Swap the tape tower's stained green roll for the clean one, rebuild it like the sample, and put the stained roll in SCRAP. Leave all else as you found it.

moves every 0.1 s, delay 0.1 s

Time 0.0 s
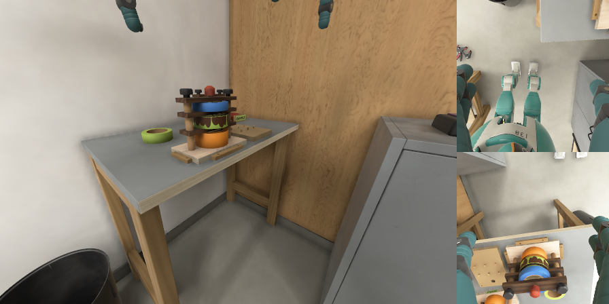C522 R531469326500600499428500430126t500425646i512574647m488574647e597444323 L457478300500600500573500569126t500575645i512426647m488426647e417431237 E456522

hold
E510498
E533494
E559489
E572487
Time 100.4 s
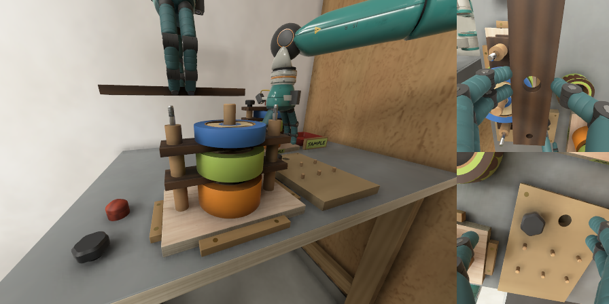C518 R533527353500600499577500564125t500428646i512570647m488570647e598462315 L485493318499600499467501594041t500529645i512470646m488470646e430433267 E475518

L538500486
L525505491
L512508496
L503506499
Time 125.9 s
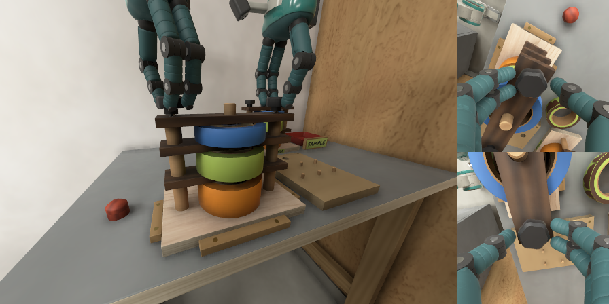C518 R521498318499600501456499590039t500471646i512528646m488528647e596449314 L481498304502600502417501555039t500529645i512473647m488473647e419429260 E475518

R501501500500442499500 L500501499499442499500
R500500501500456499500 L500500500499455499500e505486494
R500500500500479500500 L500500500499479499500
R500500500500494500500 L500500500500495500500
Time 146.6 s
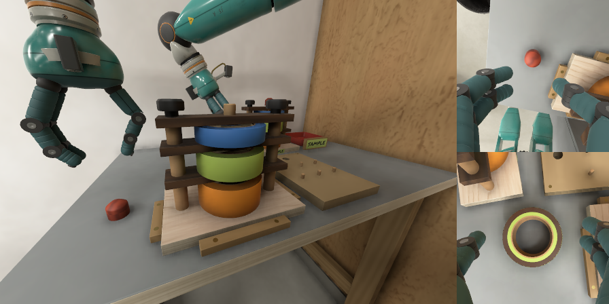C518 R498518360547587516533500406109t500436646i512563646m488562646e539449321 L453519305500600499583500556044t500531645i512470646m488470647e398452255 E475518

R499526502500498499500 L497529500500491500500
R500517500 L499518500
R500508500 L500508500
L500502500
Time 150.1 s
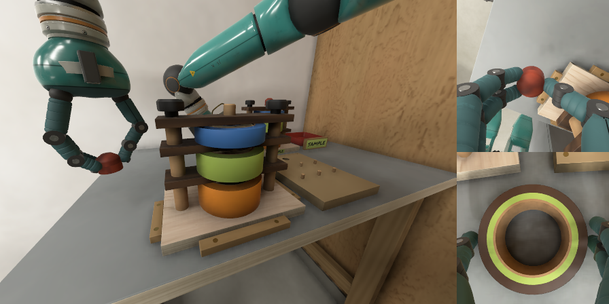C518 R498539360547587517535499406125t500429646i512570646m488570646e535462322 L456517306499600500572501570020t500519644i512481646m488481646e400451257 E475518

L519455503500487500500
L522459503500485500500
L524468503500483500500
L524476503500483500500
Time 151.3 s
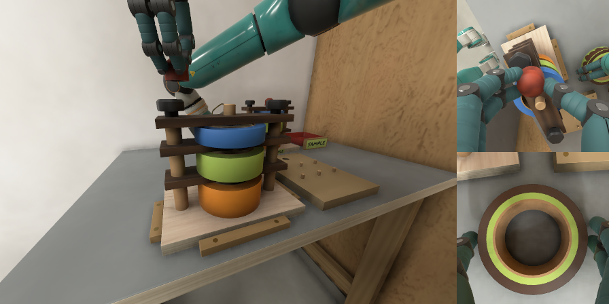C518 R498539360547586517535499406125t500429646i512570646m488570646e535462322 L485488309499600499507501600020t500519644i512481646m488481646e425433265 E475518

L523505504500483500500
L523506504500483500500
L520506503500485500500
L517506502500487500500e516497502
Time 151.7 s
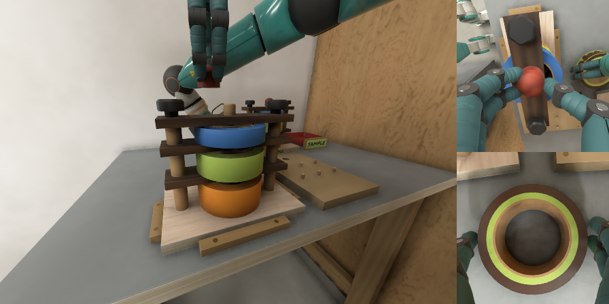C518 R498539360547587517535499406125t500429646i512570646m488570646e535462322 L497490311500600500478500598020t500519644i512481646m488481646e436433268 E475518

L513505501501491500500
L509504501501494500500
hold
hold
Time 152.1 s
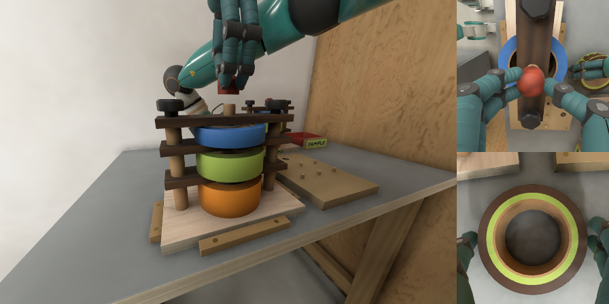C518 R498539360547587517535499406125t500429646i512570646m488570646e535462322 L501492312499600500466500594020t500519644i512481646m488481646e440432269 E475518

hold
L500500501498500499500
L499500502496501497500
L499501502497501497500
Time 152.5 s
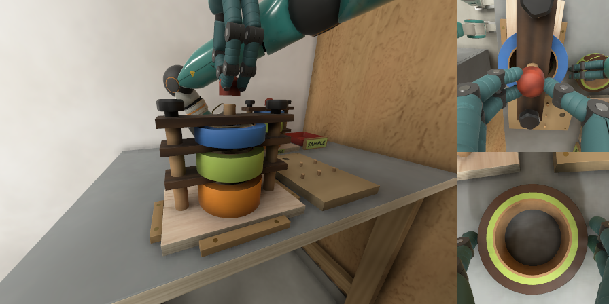C518 R498539360547587517535499406125t500429646i512570646m488570646e535462322 L502492312500600499466501594020t500519644i512481646m488481646e440433269 E475518

L499502501
R500500500 L500504500499500500500
L500505500
L500505500
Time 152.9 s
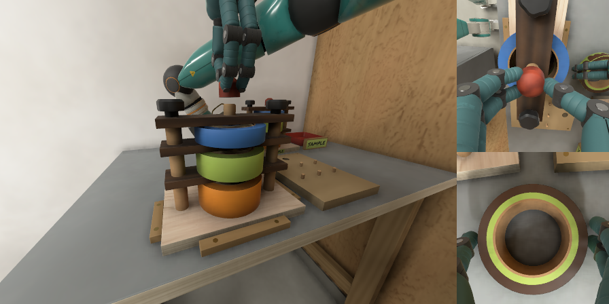C518 R498539360547587517535499406125t500429646i512570646m488570646e535462322 L501493312503600496466505594020t500519644i512481646m488481646e440435270 E475518

L500505500
L500505500
L500504500
L500504500
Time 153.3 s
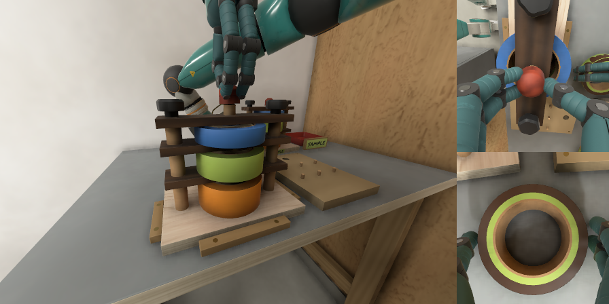C518 R498539360547587517535499406125t500429646i512570646m488570646e535462322 L501495312503600495467505594020t500519644i512481646m488481646e440436270 E475518

L500505500
L500505500
L500505500
L500504500
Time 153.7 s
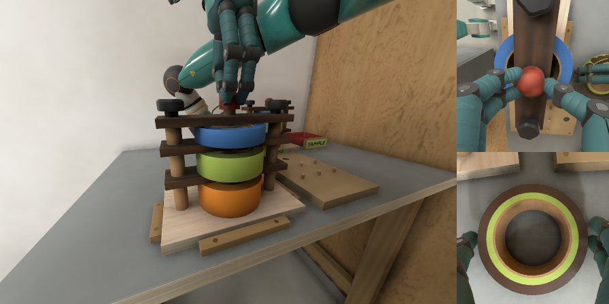C518 R498539360547587517535499406125t500429646i512570646m488570646e535462322 L501497312503600496467505594020t500519644i512481646m488481646e439437270 E475518

hold
hold
L500504500t500467481i500530486m500530485
L500507500t500465479i500531484m500532484
L500510500
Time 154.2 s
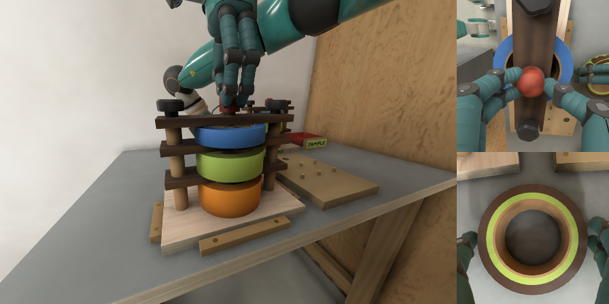C518 R498539360547587517535499406125t500429646i512570646m488570646e535462322 L502498312503600496467505594020t500519644i512481646m488481646e439437271 E475518

L500511500i500532484
L500513500t500464478i500531485m500531485
L500514500
L500515500
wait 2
L500508500
L500503500
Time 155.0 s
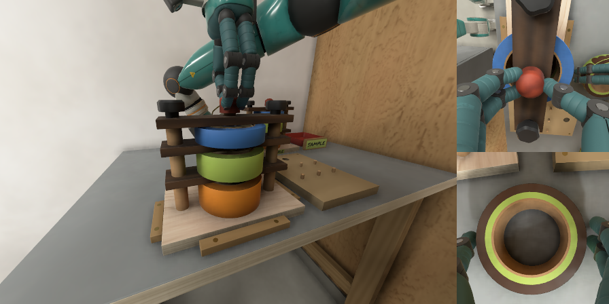C518 R498540360547586517535499406125t500429646i512570646m488570646e535463322 L502499313503600496466505594020t500518643i512481645m488481646e439438271 E475518

L500500500
L500498500
L500497500
hold
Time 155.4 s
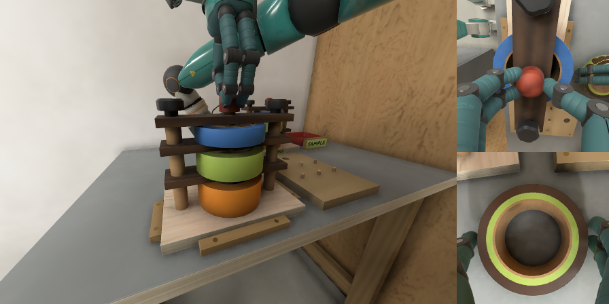C518 R498539360547587517535499406125t500429646i512570646m488570646e535462322 L501498312503600495467505594020t500518643i512481646m488481646e439437271 E475518

L500497500
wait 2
R500501500500500499500t500509500i500491500m500491500 Lt500480491i500517494m500517494
Rt500512500i500487500m500487500 L500496500t500500499i500501500m500501500
R500501499t500511500i500488500m500488500 Lt500501500i500499500m500499500
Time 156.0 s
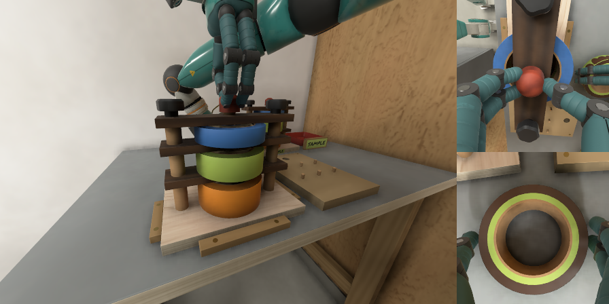C518 R498539361548586517535499406121t500431646i512568647m488568647e534462322 L501498312502600495467505594021t500518644i512481646m488481646e439437270 E475518

Rt500505500i500499500m500499500 Lt500502500i500498500m500498500
Rt500501502i500499501m500497501 Lt500503500i500497499m500497499
Rt500507503i500494502m500493502 L499501499t500509501i500492500m500491500
Rt500511503i500489502m500488502 L494499495t500510501i500491500m500491500
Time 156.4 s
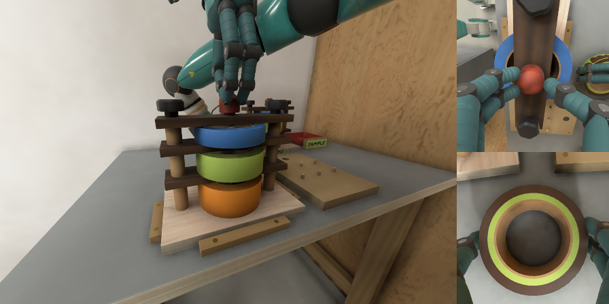C518 R498539360548586517535499406108t500437646i512562646m488562646e534463322 L501497312503600496466505594026t500521644i512478646m488478647e439437270 E475518

R500500500m500489502 L486495491t500507501i500493500m500494500
R500494500500499500500t500514501i500489501m500487501 L474490484501500501500t500504501i500497500m500497500
R500486500500497500500 L464485477
R500472500500495501500 L459482474501500501500
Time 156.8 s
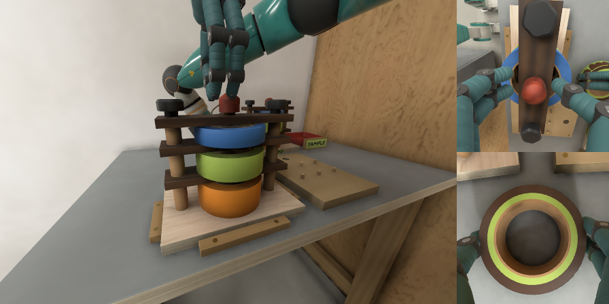C518 R498538360548586517536499407104t500438647i512559647m488559647e535462322 L495495308502600496466504594043t500530645i512470646m488470647e432434268 E475518

R500461499500492501500 L458482473
R500454499500489500500 L458482473501500501500
R500453499499488500500 L459483473
R500452499499488500500 L461483475500500501500
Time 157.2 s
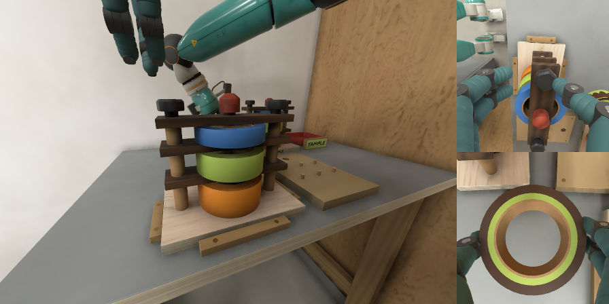C518 R498523360544587523547499412104t500438646i512558647m488559647e540452322 L477487297501600499466501594044t500531645i512470646m488470647e413429257 E475518

R500453499500488500500 L467486479
R501452500500487500500 L476490485
R501453500500487500500e511473493 L486494491500500501500
R500458499500488499500 L494497496e496496493
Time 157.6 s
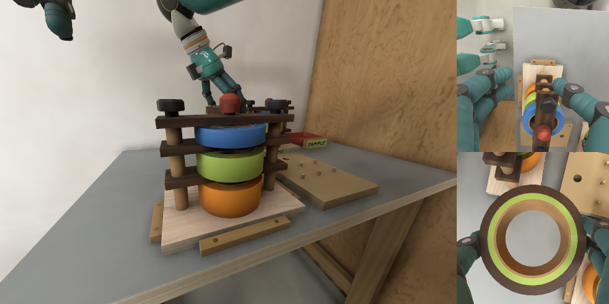C518 R498502360539587531563499423104t500438646i512558647m488559647e546440320 L462480288500600499466501594044t500531645i512470646m488470647e400427245 E475518

R500466499500490499500 L498499499e500496497
R500475500501493500500
R500487500500496500500
R500493500
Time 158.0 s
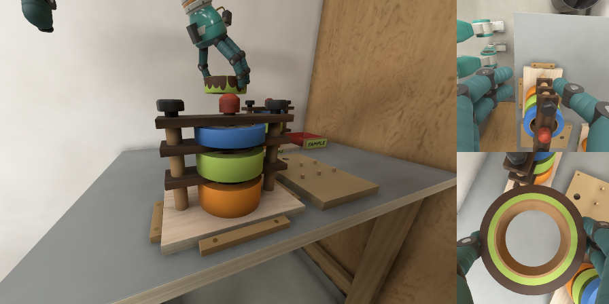C518 R498487360534586537575499433104t500438646i512558647m488559647e550431318 L460480286499600500466500594044t500531645i512470646m488470647e399426243 E475518

hold
hold
B501500501
B505499511
B514497527
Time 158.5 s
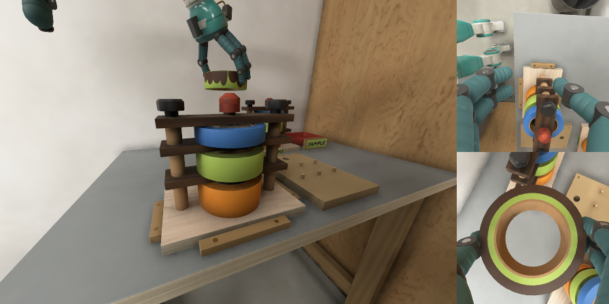C518 R498485360533586537575499434104t500438646i512558647m488559647e550431317 L460479287499600500466500594044t500531645i512470646m488470647e399426244 E475518

R499501502500500499500 B523496544
B529496555
R498501502 B531496559
B528496554
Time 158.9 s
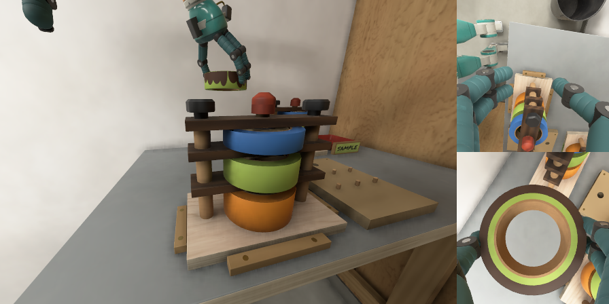C518 R498485360534586537575499434104t500438646i512558647m488559647e550431317 L460480287499600500466500594044t500531645i512470646m488470647e399426243 E475518

B521496542
B512498525
hold
hold
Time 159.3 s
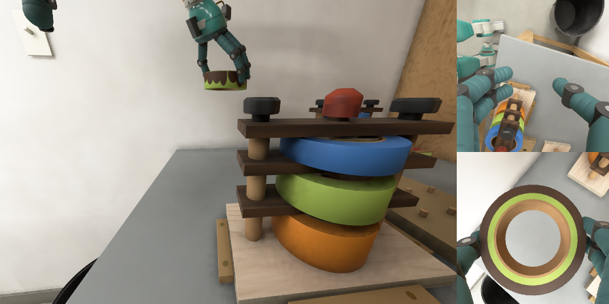C518 R498485360534586537575498434104t500438646i512558647m488559647e550431317 L460480287500600499466501594044t500531645i512470646m488470647e399425243 E475518

hold
hold
hold
hold
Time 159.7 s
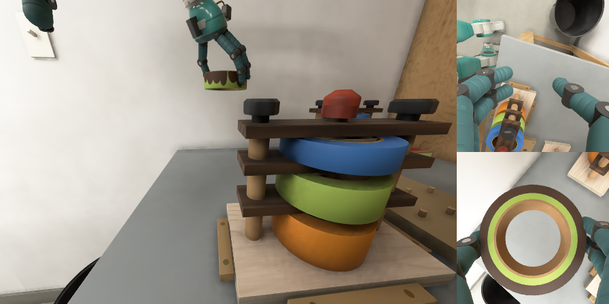C518 R498485360534586538575499434104t500438646i512558647m488559647e550431317 L460479287499600500466500594044t500531645i512470646m488470647e399426244 E475518

hold
hold
E493499
E471499
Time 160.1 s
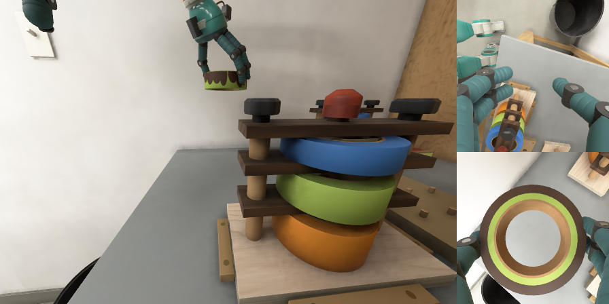C518 R498485360534586537575499434104t500438646i512558647m488559647e550431317 L460479287499600500466500594044t500531645i512470646m488470647e399426244 E475518

E444499
E425499
E426499
E448499
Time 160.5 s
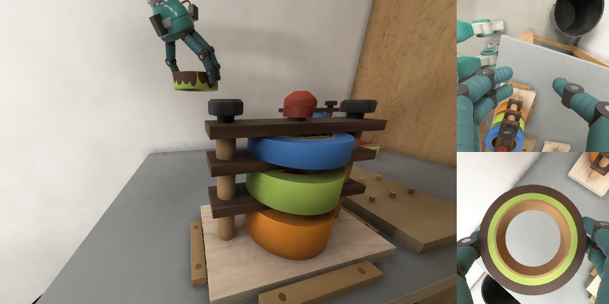C518 R473485357527586543586499450104t500438646i512558647m488559647e532431325 L450480278500600499449500586044t500531645i512470646m488470647e398426224 E465518

hold
hold
hold
hold
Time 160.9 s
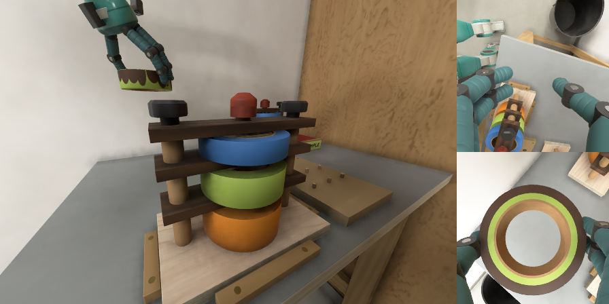C518 R451485350518586547594499466104t500438646i512558647m488559647e514431329 L442480268500600499435500576044t500531645i512470646m488470647e400426206 E454518

hold
hold
R507499504
R516498509
R529497517
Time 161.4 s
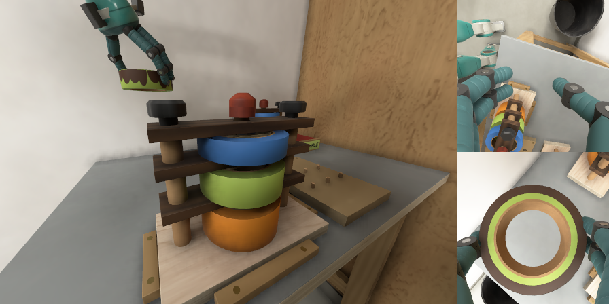C518 R452485352518586547594499466104t500438646i512558647m488559647e515431330 L442480268500600499434500576044t500531645i512470646m488470647e401426206 E454518

R539496524
R544496527
R546496527
R546496527
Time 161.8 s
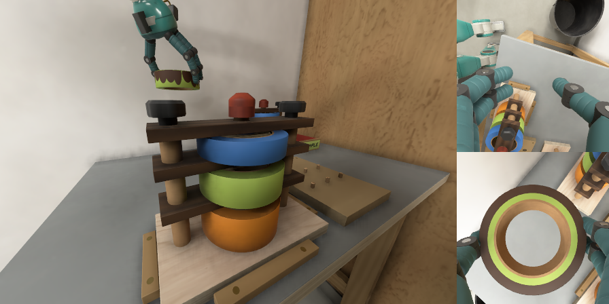C518 R469483362518586547594499466104t500438646i512558647m488559647e531430335 L442480268500600499434500576044t500531645i512470646m488470647e400426206 E454518

R546496528e545502504
R546495527e541501501
R545495527e541503499
R545495527
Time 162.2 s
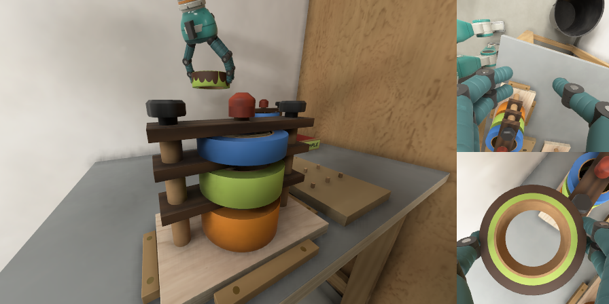C518 R490481374518586547594499466104t500438646i512558647m488559647e551432337 L442480268500600499434500576044t500531645i512470646m488470647e400426206 E454518

R546496527
R547495528
R546496528
R546495527
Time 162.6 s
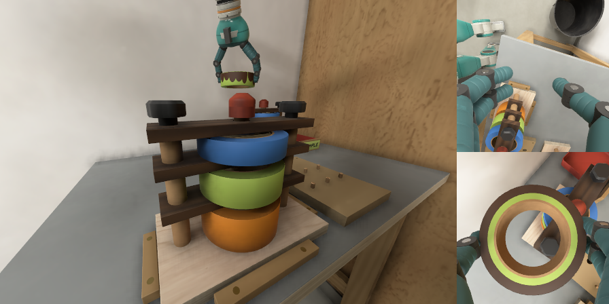C518 R510480387518586547594499466104t500438646i512558647m488559647e568435336 L442480268500600499434500576044t500531645i512470646m488470647e400426206 E454518

R546495527
R546496528500501499500
R546498527
R546500527
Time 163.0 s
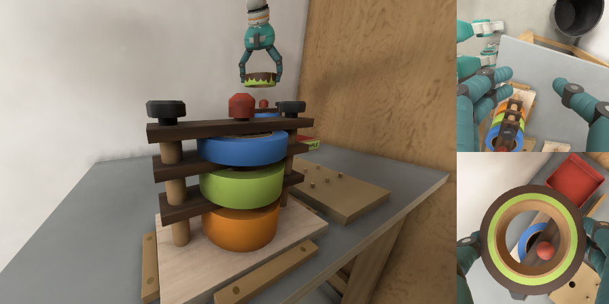C518 R530478399519587547594498466104t500438646i512558647m488559647e581439332 L442480268500600499434500576044t500531645i512470646m488470647e400426206 E454518

R546502527
R546506527
R545510526
R543515525
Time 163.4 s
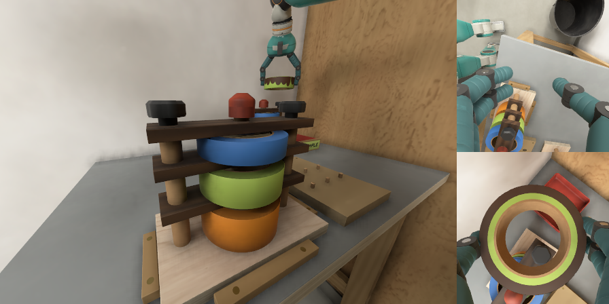C518 R550480412519587547594498466104t500438646i512558647m488559647e588442329 L442480268500600499434500576044t500531645i512470646m488470647e400426206 E454518

R542520525
R539526523
R536532521
R530538518501500499500
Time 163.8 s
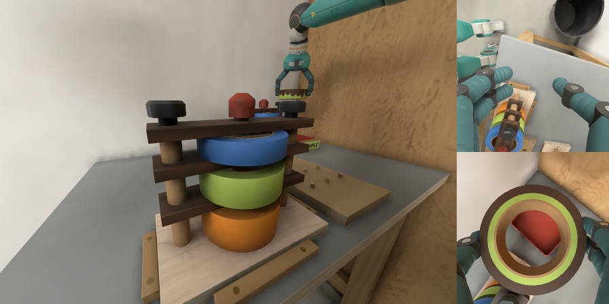C518 R570493424518587547594499465104t500438646i512558647m488559647e591444328 L442480268500600499434500576044t500531645i512470646m488470647e400426206 E454518

R525542515
R518546511
R514549508e491505506
R509545505
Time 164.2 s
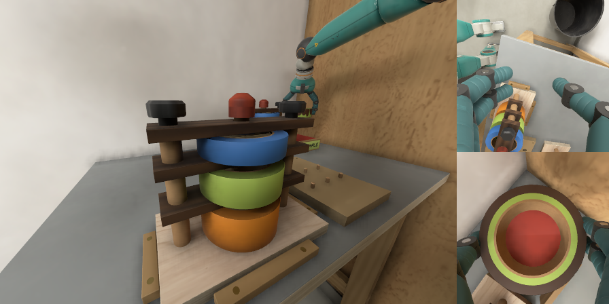C518 R580514429519586547594498465104t500438646i512558647m488559647e589447331 L442480268500600499434500576044t500531645i512470646m488470647e400426206 E454518

R504537503
R502530500
R500520500
R500509500
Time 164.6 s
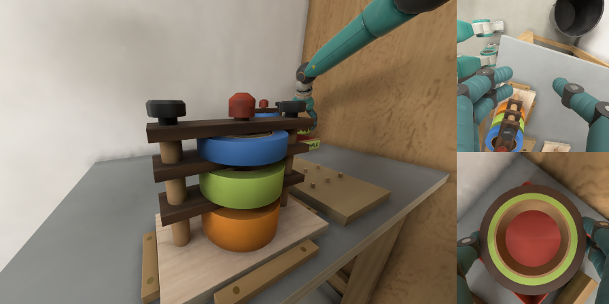C518 R581526430519586547594498465104t500438646i512558647m488559647e586449333 L442480268500600499434500576044t500531645i512470646m488470647e400426206 E454518

R500502499
R500499499500499500500
hold
hold
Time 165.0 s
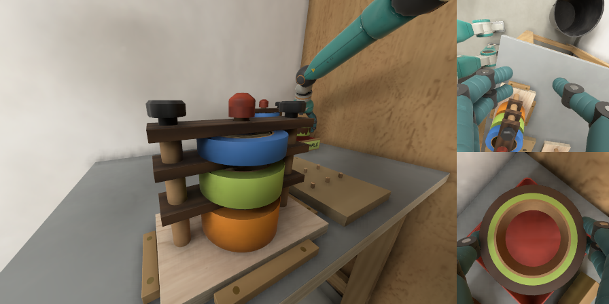C518 R581528430519586547594498466104t500438646i512558647m488559647e585450334 L442480268500600499434500576044t500531645i512470646m488470647e400426206 E454518

hold
R498501500
R497503499500501500500
R496504499
R496504499500501501500
